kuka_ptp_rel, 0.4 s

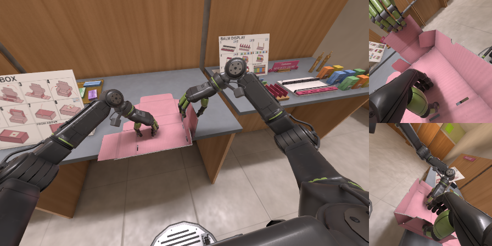R joints 58 39 -35 94 99 -86 -41, 482 -138 1001, 3 21 -98, 10 97 21, 39, tips 14 20 124, 21 74 126, 4 75 126, -12 75 122, -28 77 109. L joints 67 22 -62 71 88 -79 -50, 536 62 870, 0 10 -100, 1 100 10, 40, tips 15 -19 124, 21 -75 126, 5 -74 126, -12 -74 122, -28 -77 109. Torso joints 385. Base. Camera 99 -19 1356, 68 -16 -71, -23 -97 0

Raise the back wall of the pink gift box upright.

R: PTP_REL {A1 8.16, A2 -2.52, A3 -1.38, A4 -13.24, A5 -2.91, A6 -5.58, A7 -10.23}
R: GRIP(39.8)
R: SET_thumb({thumb_x 0.5, thumb_y -2.4, thumb_z 0.4})
L: PTP_REL {A1 -0.02, A2 0.05, A3 0.03, A4 -0.02, A5 0.03, A6 0.00, A7 -0.07}
L: GRIP(44.0)
L: SET_index({index_x -1.1, index_y 0.9, index_z -0.2})
L: SET_middle({middle_x -1.1, middle_y -0.6, middle_z -0.2})
